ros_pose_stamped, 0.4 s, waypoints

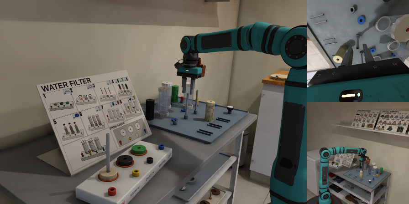R 586 -245 150, 0 0 -100, 100 0 0, 30. Camera 10 891 461, 54 -79 -28, -82 -57 4
pose: {position: {x: 0.5862, y: -0.2446, z: 0.1504}, orientation: {x: -0.706, y: -0.709, z: 0.000, w: 0.000}}
gripper: {position: 0.0304}

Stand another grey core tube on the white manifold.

pose: {position: {x: 0.5851, y: -0.2455, z: 0.1150}, orientation: {x: -0.705, y: -0.709, z: 0.000, w: 0.000}}
